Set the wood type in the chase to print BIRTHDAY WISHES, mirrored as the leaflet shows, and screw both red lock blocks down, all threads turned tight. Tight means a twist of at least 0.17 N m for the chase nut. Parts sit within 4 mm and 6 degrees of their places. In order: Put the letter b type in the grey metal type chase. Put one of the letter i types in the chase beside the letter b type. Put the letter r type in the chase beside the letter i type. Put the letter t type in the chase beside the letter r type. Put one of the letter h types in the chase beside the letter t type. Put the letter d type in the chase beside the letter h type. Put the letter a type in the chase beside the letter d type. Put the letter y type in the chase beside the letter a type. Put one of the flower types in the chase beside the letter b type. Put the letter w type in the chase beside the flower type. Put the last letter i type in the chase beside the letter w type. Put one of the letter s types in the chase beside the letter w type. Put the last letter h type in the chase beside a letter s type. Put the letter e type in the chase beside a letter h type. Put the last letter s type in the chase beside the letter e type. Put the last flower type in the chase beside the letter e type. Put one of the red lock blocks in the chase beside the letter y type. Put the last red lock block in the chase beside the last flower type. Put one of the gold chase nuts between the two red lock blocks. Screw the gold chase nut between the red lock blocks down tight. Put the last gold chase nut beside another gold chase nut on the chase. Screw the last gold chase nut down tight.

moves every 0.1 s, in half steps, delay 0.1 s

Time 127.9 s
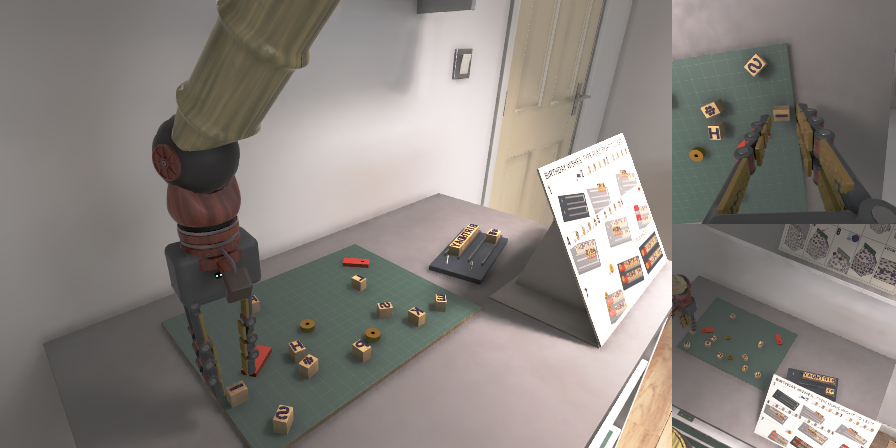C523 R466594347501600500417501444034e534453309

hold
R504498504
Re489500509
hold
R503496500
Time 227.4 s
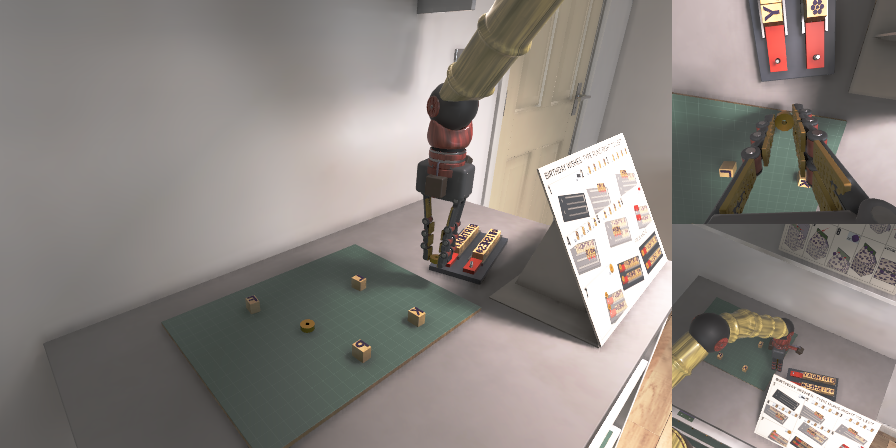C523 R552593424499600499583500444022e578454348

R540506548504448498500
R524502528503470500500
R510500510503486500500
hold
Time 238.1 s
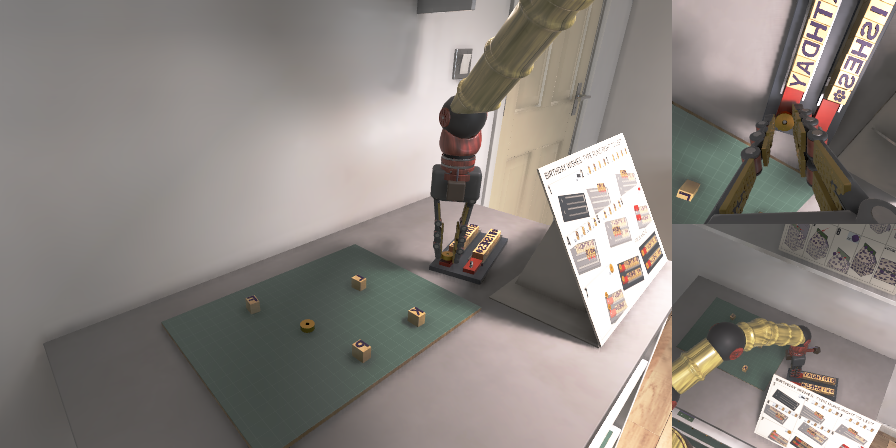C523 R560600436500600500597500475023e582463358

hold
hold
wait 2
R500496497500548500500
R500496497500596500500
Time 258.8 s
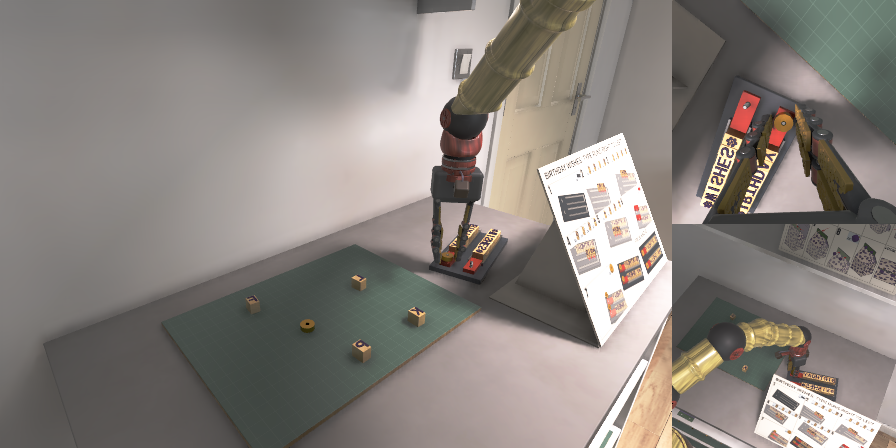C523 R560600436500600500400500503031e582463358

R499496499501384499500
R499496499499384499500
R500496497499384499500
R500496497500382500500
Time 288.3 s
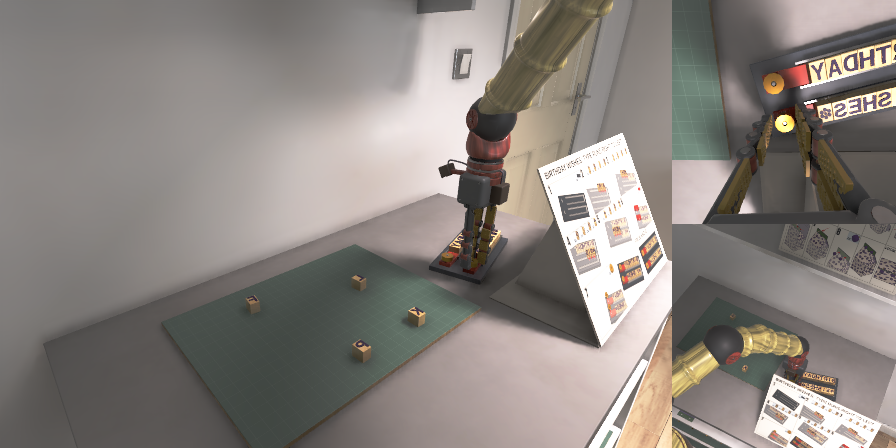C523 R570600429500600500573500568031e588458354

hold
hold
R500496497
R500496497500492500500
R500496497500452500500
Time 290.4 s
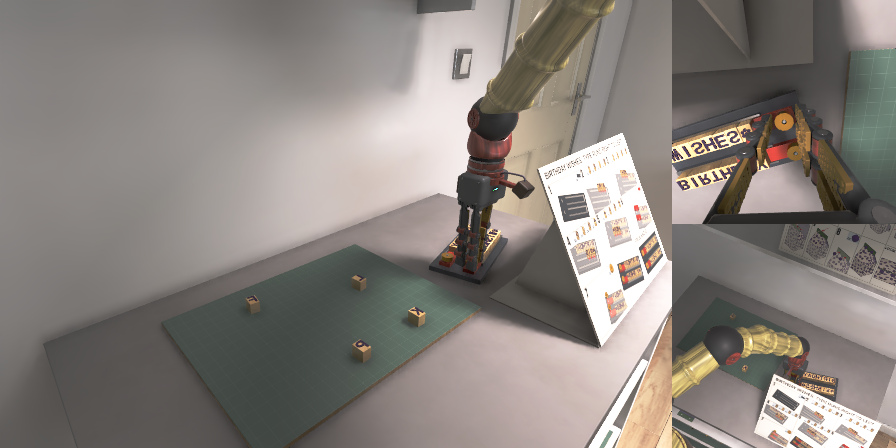C523 R571599429500600500430500429031e588458355

R500496497500382500500
R500496497501382499500
R500496497501384499500
R500496497500384500500
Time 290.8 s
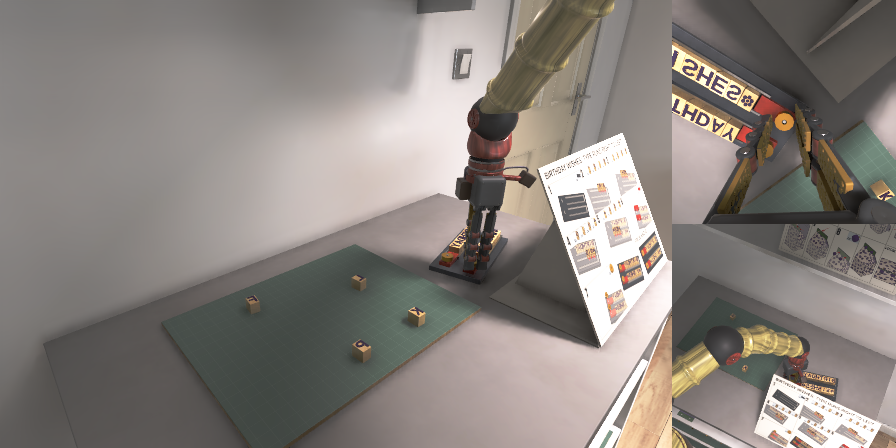C523 R571600429500600500510500400031e588458354

R500496497500384500500
R500496497500384500500
R500496497500392500487
R500496497500432500500
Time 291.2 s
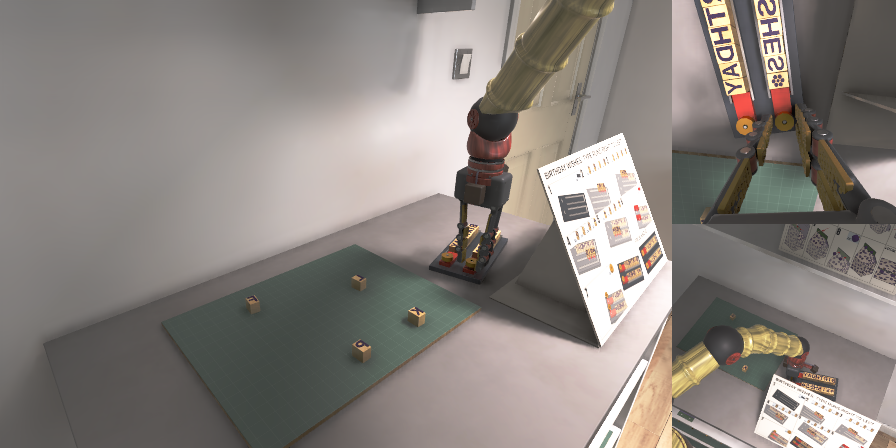C523 R570600429500600500582500443031e588458354

hold
hold
hold
hold
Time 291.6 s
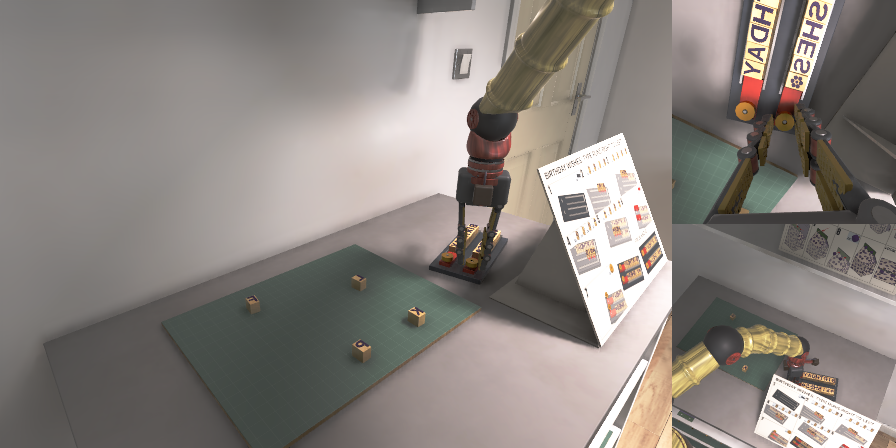C523 R570600429500600500596500470029e588458354

hold
hold
R500496497500500500493
R501496499500500500504
hold
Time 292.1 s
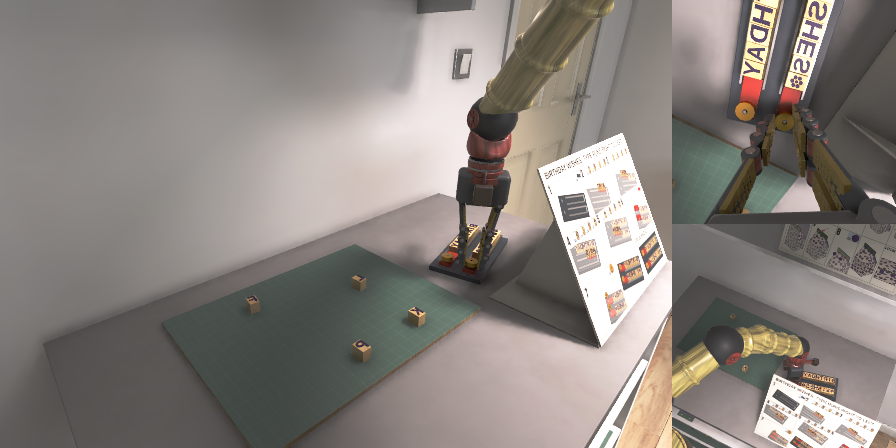C523 R570600429500600500595500470023e588458355

hold
hold
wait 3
R500496497501548499500
R500496497501596499500
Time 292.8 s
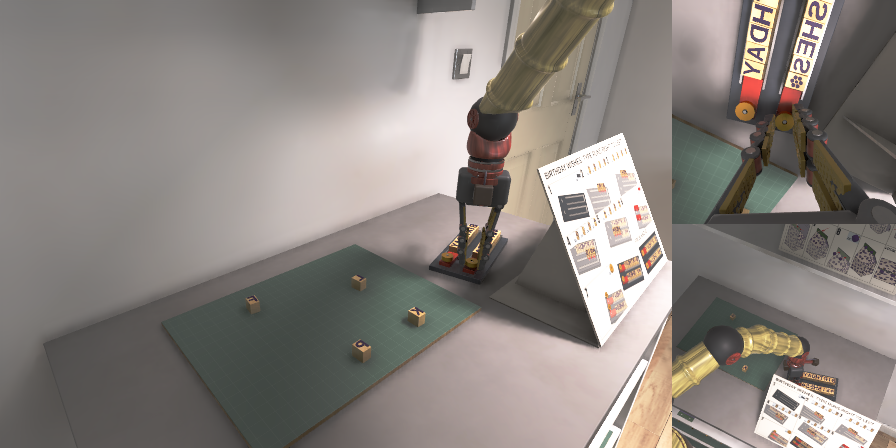C523 R570600429500600499594500466023e588458355

R500496497500614500500
R501496496501616501500
R501496496501616501500
R501496496500616500500
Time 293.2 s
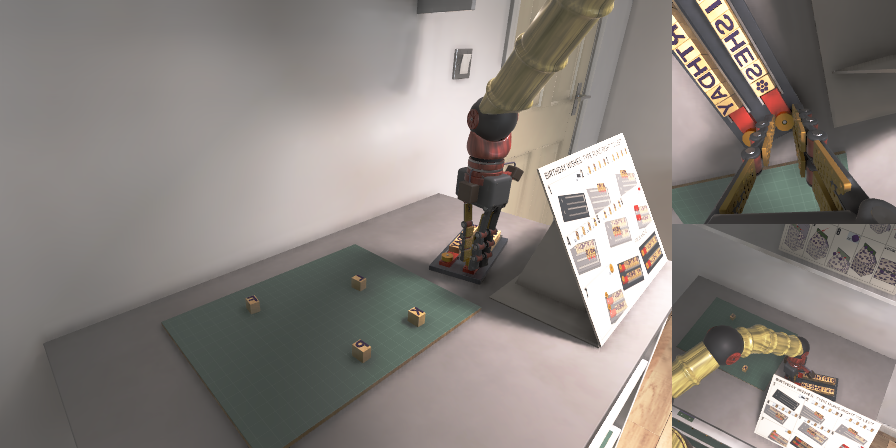C523 R570600429500600500546500411023e588458354

R501496496500616500500
R500496497500616500500
R500496497500616500500
R500496497501618501500
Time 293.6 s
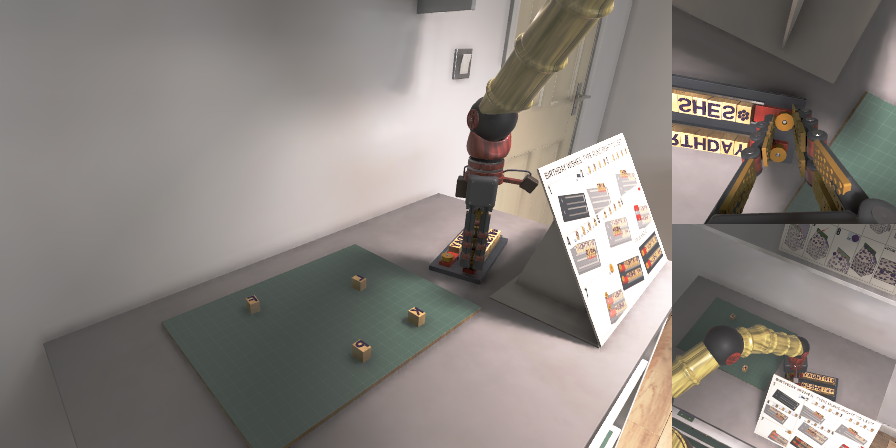C523 R571600429500600500453500412023e588458354

R498496496501618501500
R498496496501616501500
R498496496501616501500
R498496496501616501500
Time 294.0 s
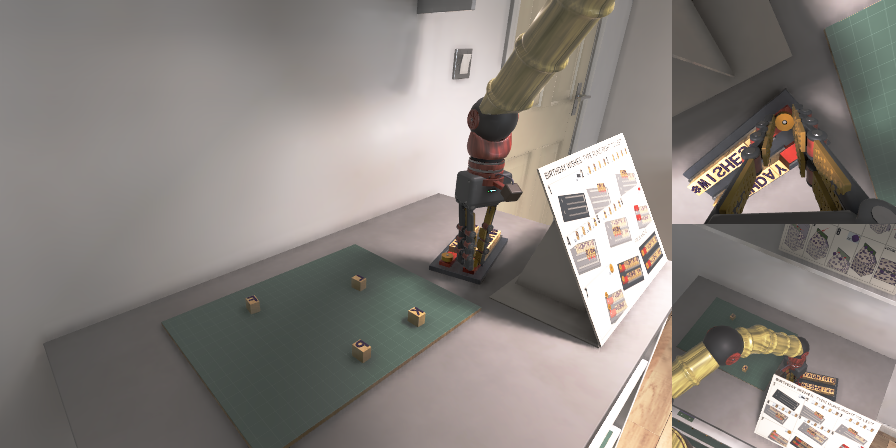C523 R571600429500600500405500470023e588458354

R498496496501616501500
R499496499500616503500
R499496499500616503500
R499496499501616501500
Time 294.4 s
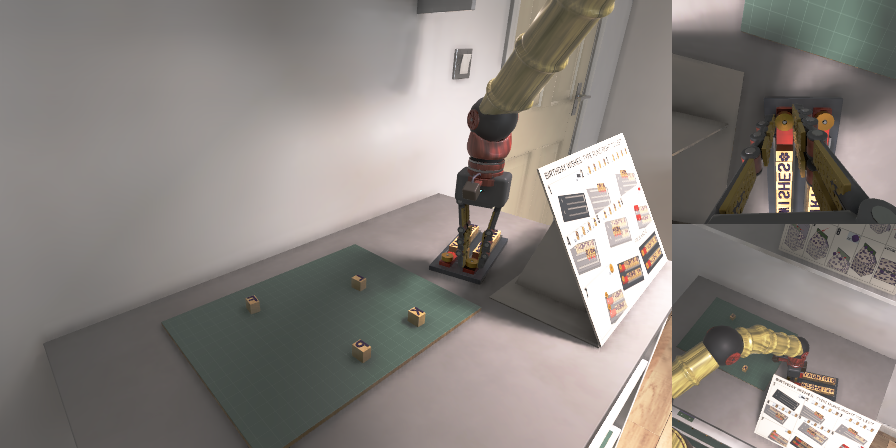C523 R571600429500600500422500562023e588458354

R499496499501616501500
R499496499501616501500
R499496499501616501500
R499496499503616500500
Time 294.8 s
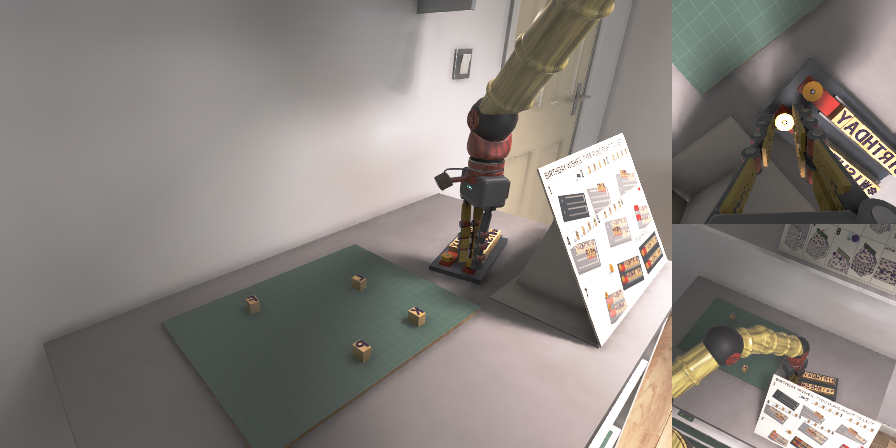C523 R571600429500600499497501600023e588458354

R499496499503618500500
R499496499501610501500
R500496500501568501500
R501496499500524500500
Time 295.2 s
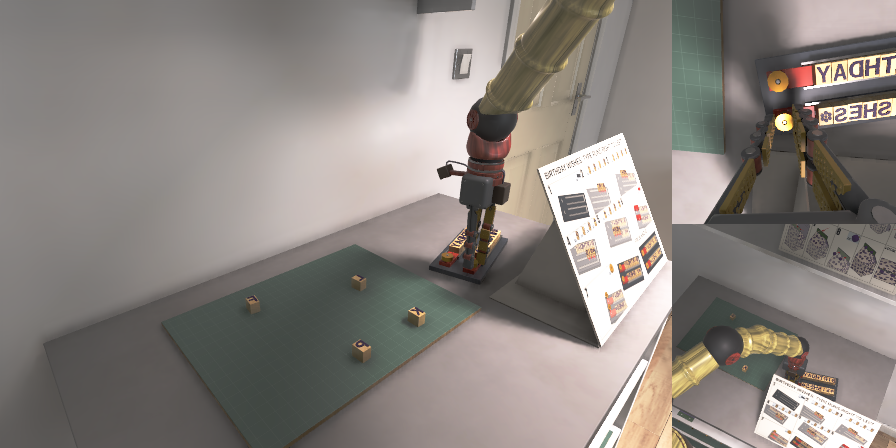C523 R570600429500600500566500575023e588458354

hold
hold
R500496497500500500510
R500496497500500500508
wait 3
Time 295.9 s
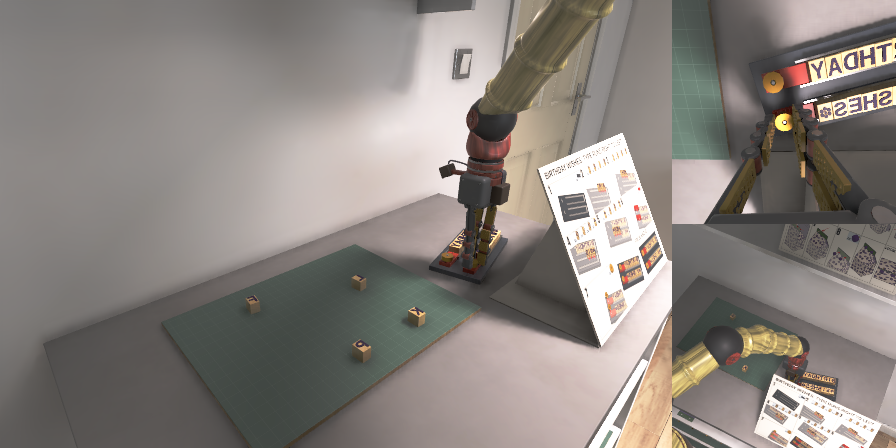C523 R570600429500600499574500568023e588458354

hold
hold
hold
R501496499500452500500
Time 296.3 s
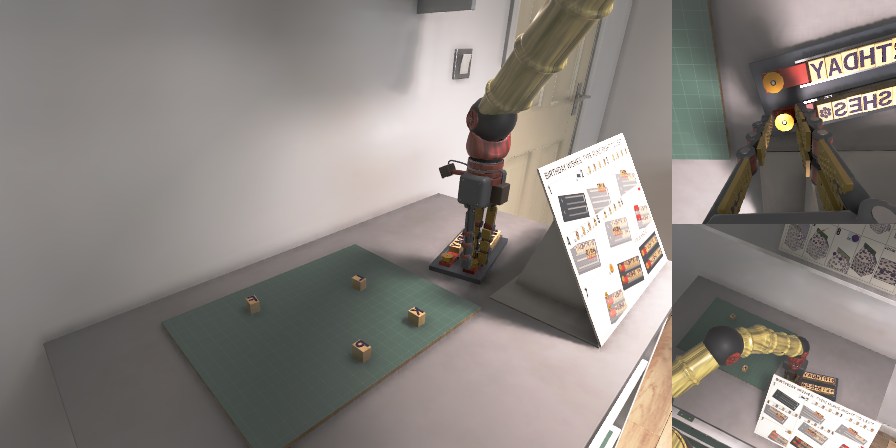C523 R570600429500600499574500568031e588458354

R501496499500402500500
R500496497500384500500
R500496497500384500500
R500496497500384500500
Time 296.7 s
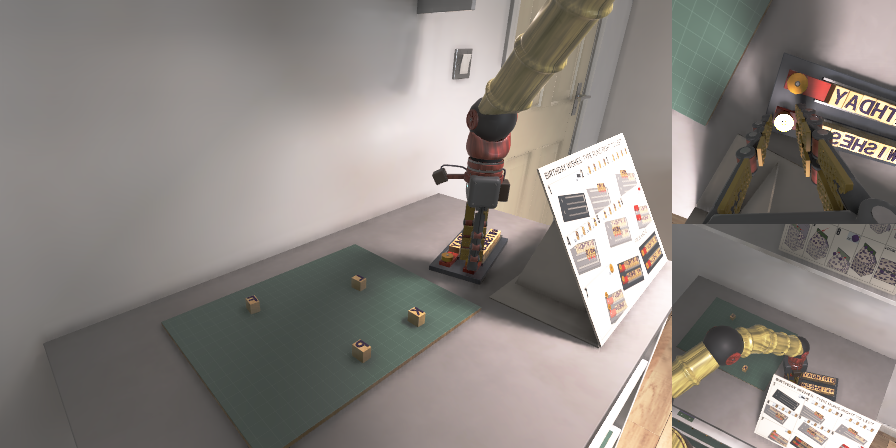C523 R570600429500600500525500597031e588458354

R500496497500384500500
R501496496500384500500
R501496496500384500500
R501496499500384500500
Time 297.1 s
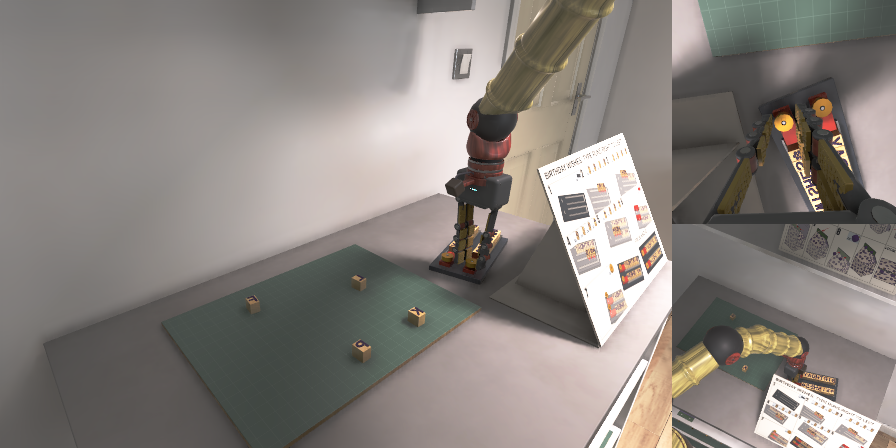C523 R570600429500600500442500582031e588458354

R501496499500384500500
R500496497500384500500
R500496497500384500500
R500496497500384500500
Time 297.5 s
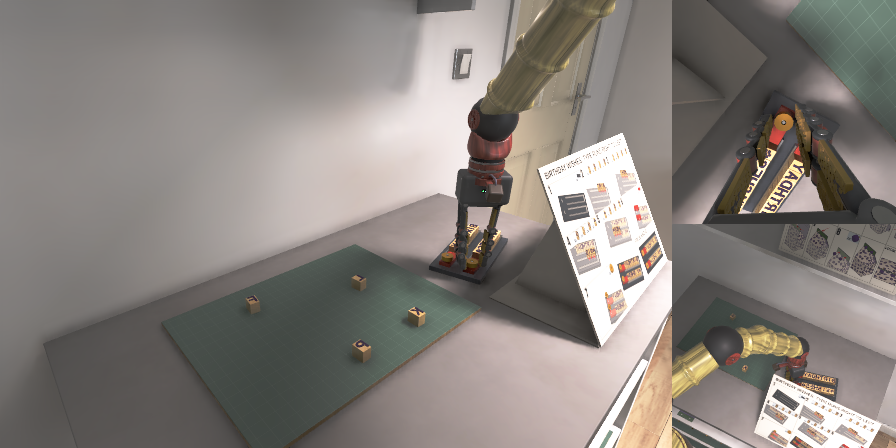C523 R570600429500600500400500497031e588458354

R501496499501384499500
R501496499501384499500
R500496497499384499500
R500496497499384499500
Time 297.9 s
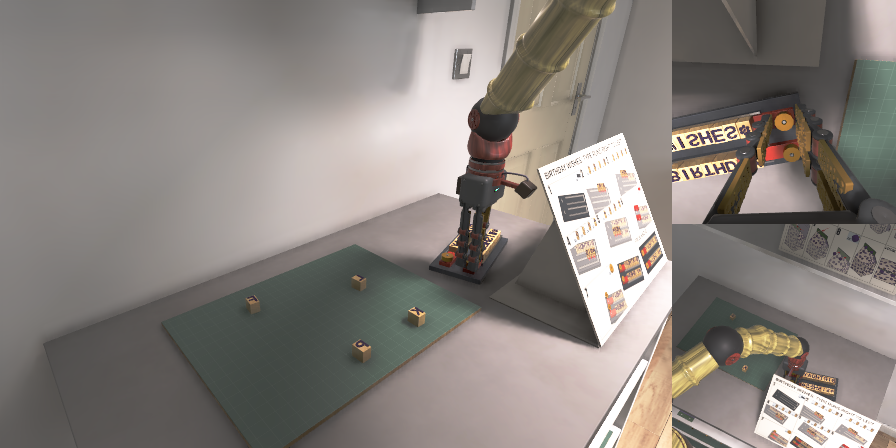C523 R571600429500600500430500429031e588458354

R500496497500382500500
R500496497500382500500
R500496497500384500500
R500496497500384500500
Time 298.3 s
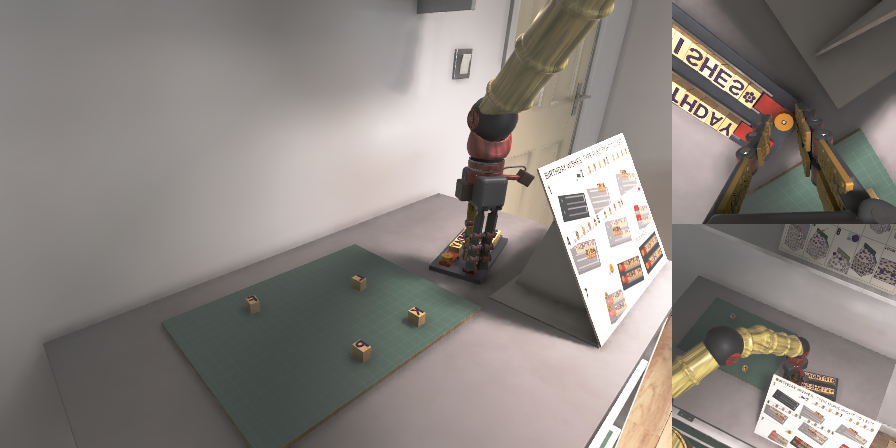C523 R571600429500600500510500400031e588458354

R500496497500384500500
R500496497500384500500
R500496497500392500487
R500496497500432500500
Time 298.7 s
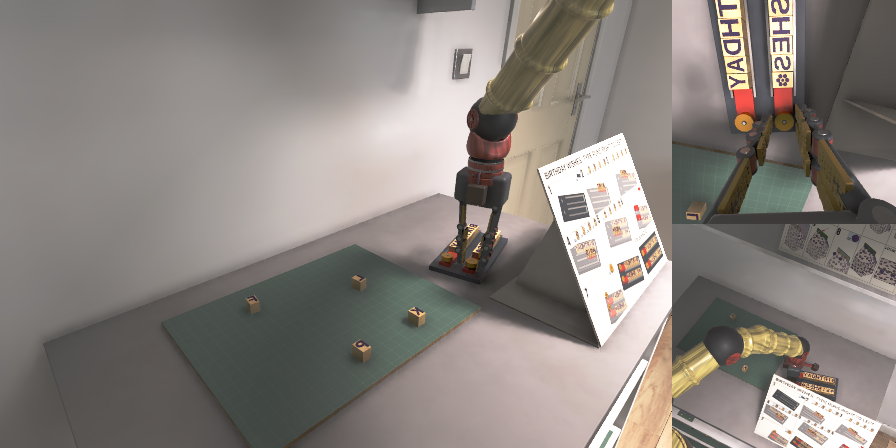C523 R570600429500600499582500443031e588458354

hold
hold
hold
hold
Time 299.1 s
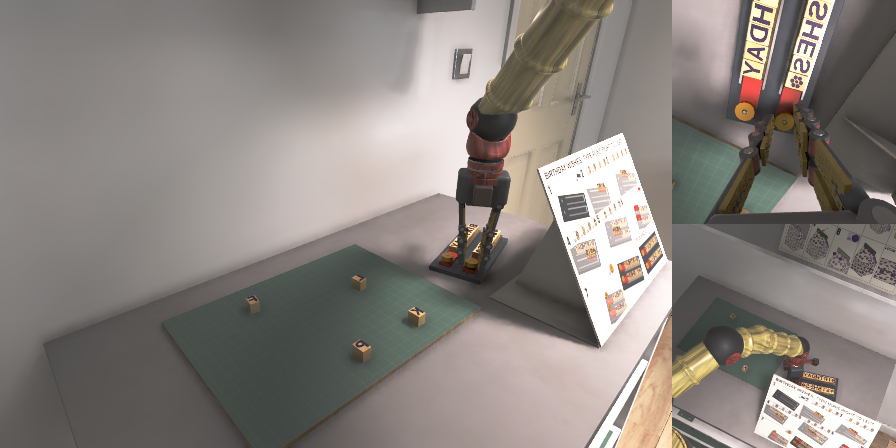C523 R571600429500600499595500470024e588458354

hold
hold
R500496497500500500493
R500496497500500500504
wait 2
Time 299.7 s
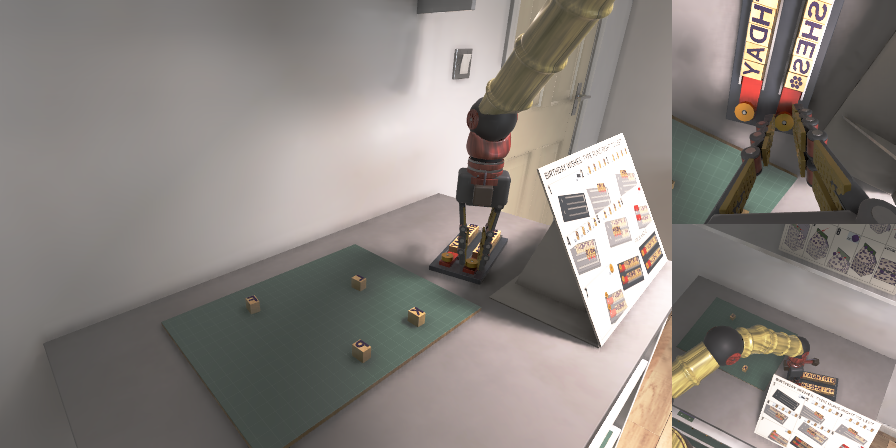C523 R571600429500600499595500470023e588458354

hold
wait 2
R500496497501548501500
R500496497501596501500
R500496497500614500500
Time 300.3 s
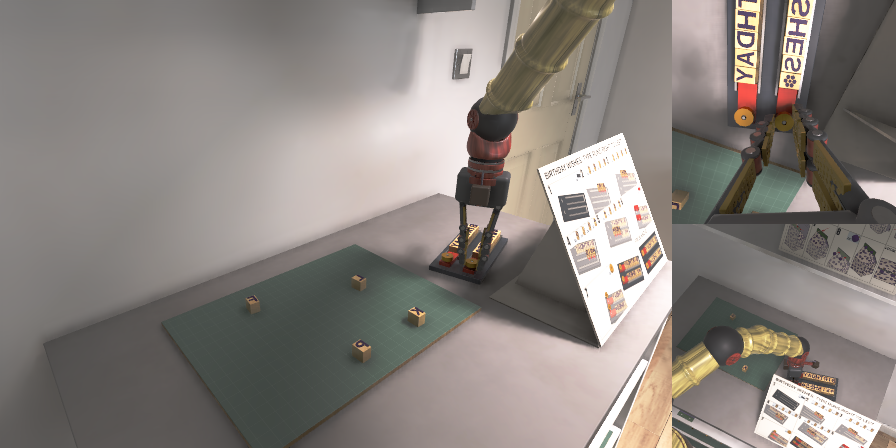C523 R571600429500600500585500448023e588458354

R500496497500616500500
R500496497500616500500
R500496497501616501500
R500496497501616501500
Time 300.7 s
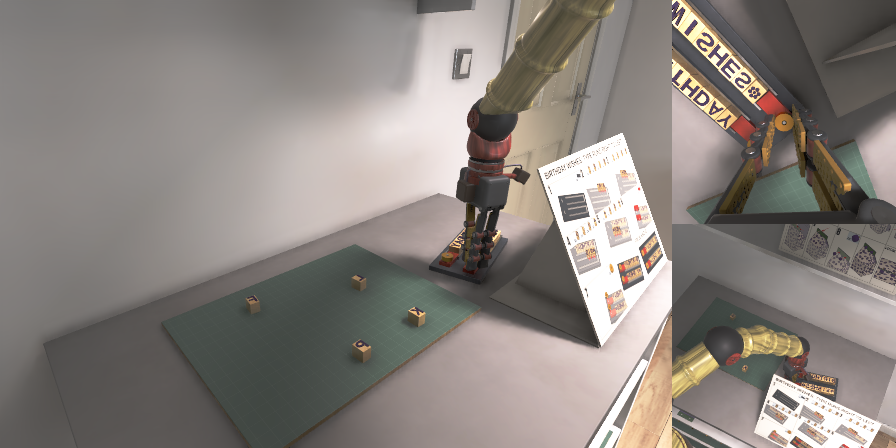C523 R571600429500600500516500401023e588458354

R500496497501616501500
R500496497500616500500
R500496497500618500500
R500496497501618501500
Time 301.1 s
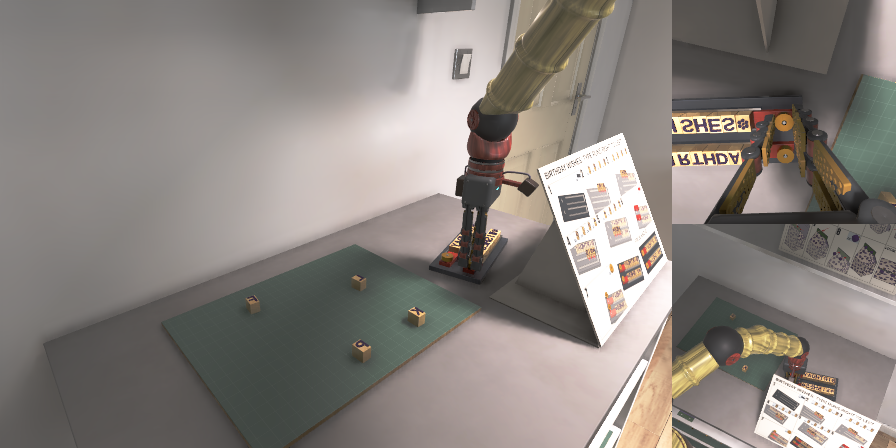C523 R571600429500600500435500424023e588458354

R500496497501616501500
R499496499501616501500
R499496499501616501500
R499496499501616501500
